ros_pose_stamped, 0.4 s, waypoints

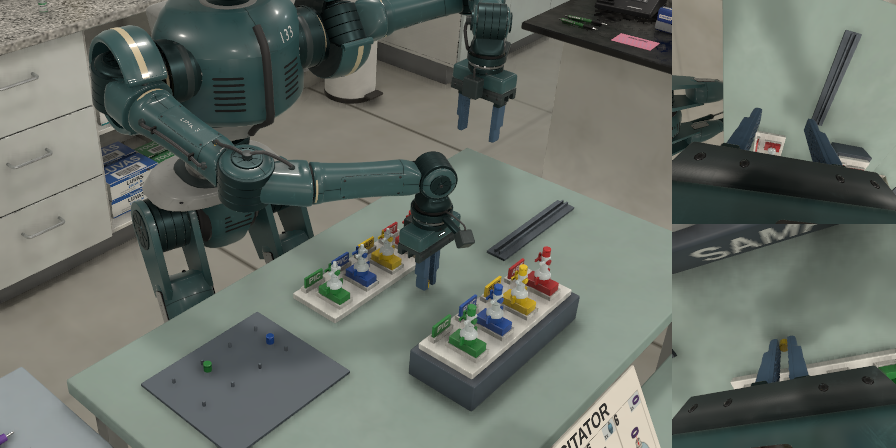R 483 107 25, 0 1 -100, 19 -98 -1, 12. L 340 344 187, 0 -1 -100, 98 19 0, 60. Base. Camera 1382 -754 946, -67 50 -55, 59 81 1
right_pose: {position: {x: 0.4829, y: 0.1069, z: 0.0251}, orientation: {x: -0.995, y: -0.097, z: -0.002, w: 0.003}}
right_gripper: {position: 0.0117}
left_pose: {position: {x: 0.3397, y: 0.3440, z: 0.1869}, orientation: {x: 0.637, y: 0.771, z: -0.002, w: 0.005}}
left_gripper: {position: 0.0604}
base: {forward: 0.0000, left: 0.0000, turn_left: 0.000}

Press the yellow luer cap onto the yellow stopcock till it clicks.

right_pose: {position: {x: 0.4277, y: 0.0943, z: 0.1140}, orientation: {x: -0.995, y: -0.098, z: -0.003, w: 0.004}}
right_gripper: {position: 0.0062}
left_pose: {position: {x: 0.3396, y: 0.3440, z: 0.1870}, orientation: {x: 0.637, y: 0.771, z: -0.002, w: 0.005}}
base: {forward: -0.0002, left: 0.0001, turn_left: 0.000}
